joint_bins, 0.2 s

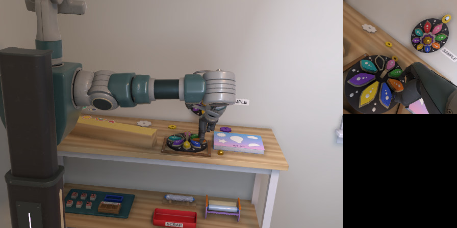R joints 36 100 -62 99 -69 28 165, 435 -477 32, -1 11 -99, 100 10 0, 25, tips 15 19 125, 15 73 126, 7 45 65, -10 41 58, -22 41 53. Torso joints 629. Base. Camera -943 -445 639, 94 7 -34, 9 -99 5

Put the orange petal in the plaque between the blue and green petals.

130 131 131 128 131 133 127 69 128 131 128 128 127 128 127 128 131 128 128 130 129 126 130 128 128 128 128
